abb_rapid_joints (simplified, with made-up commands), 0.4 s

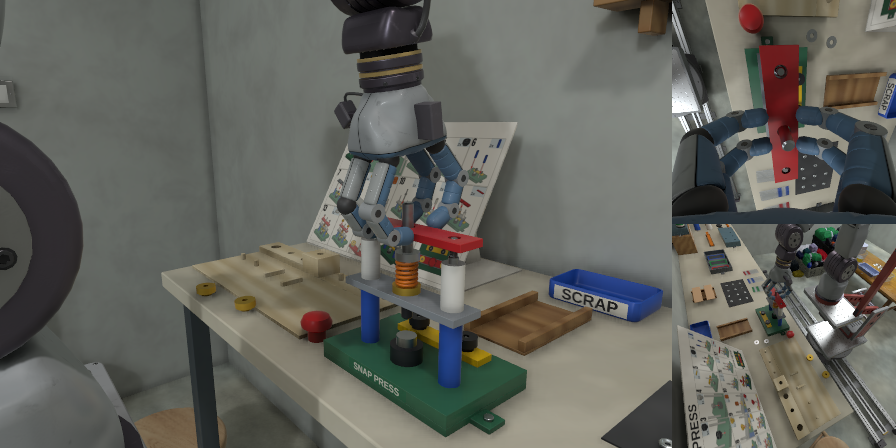R joints -4 0 137 1 32 3, 667 27 982, 18 3 -98, 98 -1 18, 26, tips 18 -22 130, 18 20 130, -18 21 130, -18 -20 130. Torso joints 374. Camera 325 -316 1104, 57 79 -22, 81 -59 -2
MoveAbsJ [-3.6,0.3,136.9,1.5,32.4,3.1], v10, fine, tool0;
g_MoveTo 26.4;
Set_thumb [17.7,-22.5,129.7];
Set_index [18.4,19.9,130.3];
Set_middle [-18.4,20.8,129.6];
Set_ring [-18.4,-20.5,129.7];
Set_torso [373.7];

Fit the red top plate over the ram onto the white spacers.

MoveAbsJ [-3.6,1.5,137.6,1.6,30.5,3.0], v30, fine, tool0;
g_MoveTo 11.4;
Set_thumb [17.9,-13.9,126.1];
Set_index [19.4,3.1,119.6];
Set_middle [-17.4,3.9,119.0];
Set_ring [-17.4,-5.3,122.6];
